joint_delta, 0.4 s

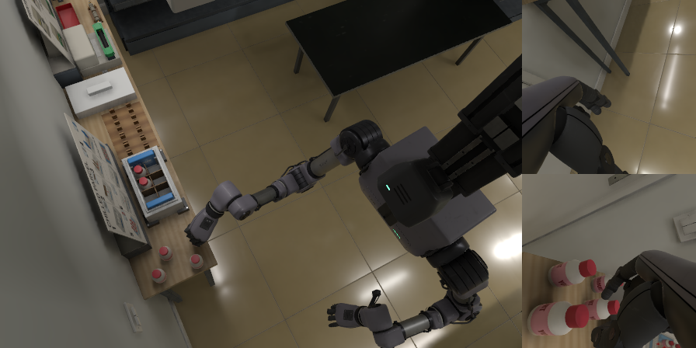R joints 13 11 108 18 -71 -47, 579 -316 987, 39 -31 -87, 74 67 9, 23, tips 15 20 124, 23 72 125, 5 44 74, -11 40 66, -27 38 59. L joints -24 24 128 -150 85 150, 241 204 872, -22 25 -94, -67 66 33, 96, tips 15 12 123, 26 -105 124, 5 -106 125, -16 -106 122, -40 -102 103. Torso joints 527. Base. Camera 633 24 2369, -25 -28 -93, -84 53 7

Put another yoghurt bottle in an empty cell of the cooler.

R484495458503551476499t500500500i500500500m500500500r500500500l500500500 Lt500500500i500500500m500500500
